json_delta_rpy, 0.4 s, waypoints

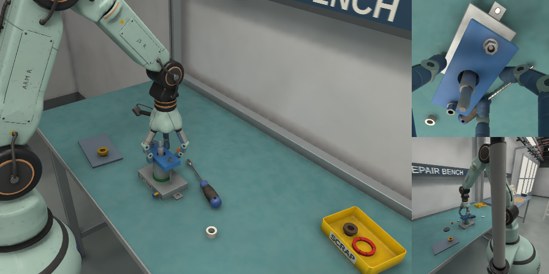R 377 -5 967, -2 1 -100, 100 -6 -2, 62, tips 0 -53 147, 25 19 144, -26 20 144. Base. Camera -123 -710 1591, 57 61 -55, 74 -67 3

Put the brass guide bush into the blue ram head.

{"arm": {"position": {"x": -0.1, "y": 0.0, "z": 0.0}, "grip": 0.65, "thumb": {"thumb_x": 0.0, "thumb_y": -1.5, "thumb_z": 0.1}, "index": {"index_x": 21.4, "index_y": 8.0, "index_z": 2.3}, "middle": {"middle_x": -20.2, "middle_y": 7.7, "middle_z": 2.2}}}
